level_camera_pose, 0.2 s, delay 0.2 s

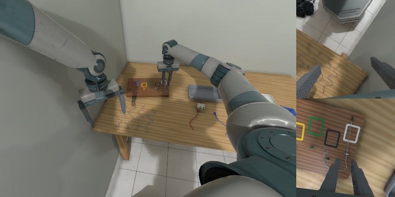R 123 576 726, 0 100 0, 100 0 10, 28. L -170 459 353, 0 100 0, -85 0 -52, 128. Camera 640, 0 70 71, 100 0 0
R531644432500600500600500510028 L457615338500600500415500448128

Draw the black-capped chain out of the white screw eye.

R531648432500600500599500510028
